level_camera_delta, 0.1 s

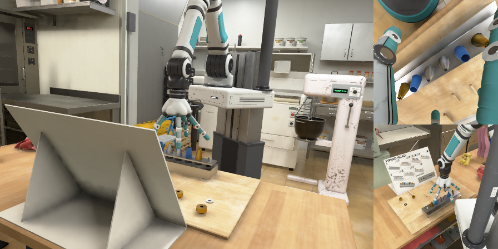R -29 237 932, 0 100 0, -45 0 -89, 158, tips 0 -90 147, 112 -36 130, 52 72 147, -53 72 147, -113 -37 129. Base. Camera 361, 1 19 98, 100 -6 0

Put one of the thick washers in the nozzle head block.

R500499499500500500500t500504500i502500498m500499500r501499500l500500500 B500500500
